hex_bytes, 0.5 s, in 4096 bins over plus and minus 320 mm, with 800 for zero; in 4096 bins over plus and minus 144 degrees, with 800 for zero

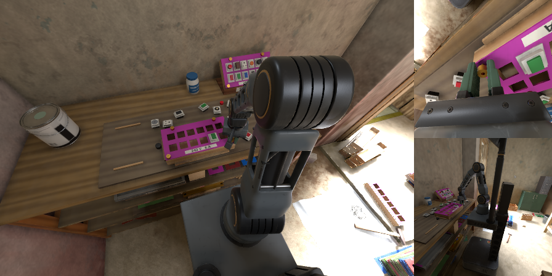R 112 588 410, -1 100 1, -98 -1 18, 17. Base. Camera 677, 0 82 57, 100 0 0

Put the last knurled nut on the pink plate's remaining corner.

8027FF83C800800800FF7800800800
